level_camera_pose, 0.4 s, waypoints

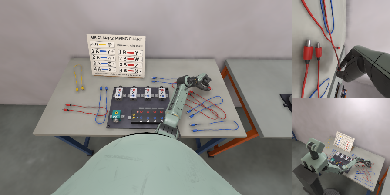R 433 723 572, 81 54 -23, 29 -3 96, 0, tips 20 43 149, 21 70 151, 8 54 75, -13 52 67. Base. Head 0 56. Camera 782, 0 83 56, 100 0 0
R608681393581554477529497596000t500500500i500500500m500500500r500500500 B500500500 E500500

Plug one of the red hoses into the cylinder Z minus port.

R604666392569568475536498593000t502516495i503484495m500499500
